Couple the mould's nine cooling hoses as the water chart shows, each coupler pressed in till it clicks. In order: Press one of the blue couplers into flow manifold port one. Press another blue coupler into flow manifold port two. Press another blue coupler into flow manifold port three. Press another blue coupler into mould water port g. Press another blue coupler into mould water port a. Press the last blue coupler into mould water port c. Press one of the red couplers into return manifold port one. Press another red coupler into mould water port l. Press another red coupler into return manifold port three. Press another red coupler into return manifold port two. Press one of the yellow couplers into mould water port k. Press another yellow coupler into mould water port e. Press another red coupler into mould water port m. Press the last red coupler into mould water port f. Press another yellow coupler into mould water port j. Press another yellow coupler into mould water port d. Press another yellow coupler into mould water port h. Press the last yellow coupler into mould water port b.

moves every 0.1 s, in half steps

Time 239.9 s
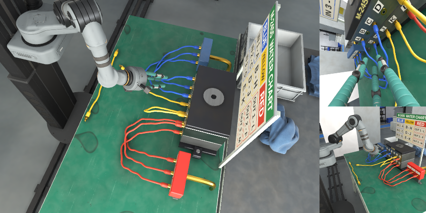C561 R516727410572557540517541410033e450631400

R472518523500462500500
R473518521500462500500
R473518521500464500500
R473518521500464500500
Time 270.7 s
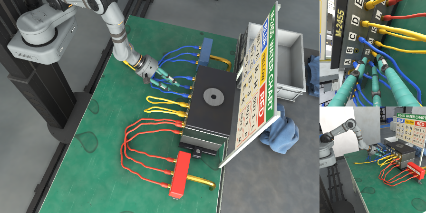C561 R532738411580557482453541421036e457641436

R488456510502480499500
R482444513500472500497
R477444517501466502500
R475456520501462502500
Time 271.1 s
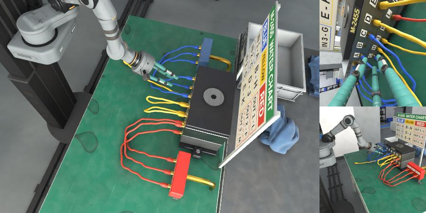C561 R528728414582557497468541415033e451631431

R473476521500460500500
R473496521502460499500
R474510523502460499500
R473516521502460499500
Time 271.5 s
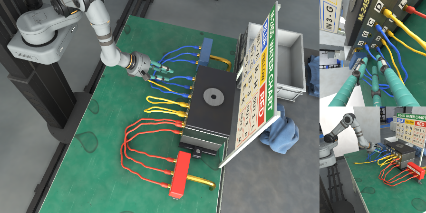C561 R522725419579557520493541409033e449629421

R473518521500460500500
R473518521500460500500
R474516523500460500500
R473516521503462501500
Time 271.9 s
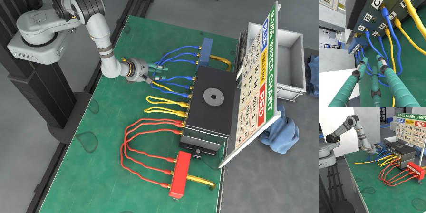C561 R516729423570557542520541411033e451633411

R475516520501462502500
R475518520500462500500
R474518523500462500500
R474516523500462500500
